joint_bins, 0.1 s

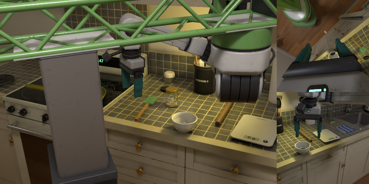R joints -63 81 -70 108 -93 110 -21, 152 379 289, -3 2 -100, -18 98 2, 81. Torso joints 547. Camera -144 -704 783, 26 87 -41, 95 -30 -4

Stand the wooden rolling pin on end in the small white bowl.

139 126 125 131 126 126 120 163 130
